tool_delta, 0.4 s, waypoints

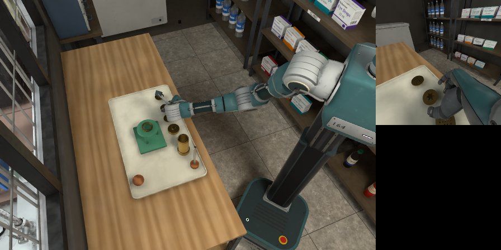R -111 1025 881, -48 80 36, 59 -1 80, 42, tips 15 7 125, 16 86 125, 6 44 74, -10 40 66, -22 39 60. Base. Camera 1861, -1 81 59, 100 1 0

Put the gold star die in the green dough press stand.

R501501533500500500500t500500500i500500500m500500500r500500500l500499500
